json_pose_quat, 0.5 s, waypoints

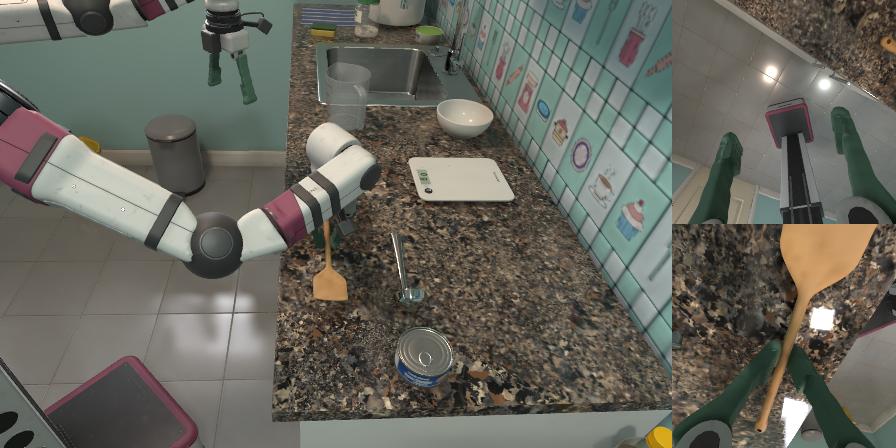R 464 -405 43, 6 6 -100, -71 70 0, 9. L 522 -74 211, 0 0 -100, 0 -100 0, 100. Camera -8 -814 629, 58 48 -66, 67 -74 5
{"right": {"position": [0.464, -0.405, 0.043], "rotation": [0.041, -0.385, 0.922, 0.017], "gripper": 0.009}, "left": {"position": [0.522, -0.074, 0.211], "rotation": [0.000, 1.000, 0.000, 0.000], "gripper": 0.100}}

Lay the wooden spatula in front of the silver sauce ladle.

{"right": {"position": [0.413, -0.476, 0.025], "rotation": [0.039, -0.385, 0.922, 0.017], "gripper": 0.000}, "left": {"position": [0.522, -0.073, 0.211]}}
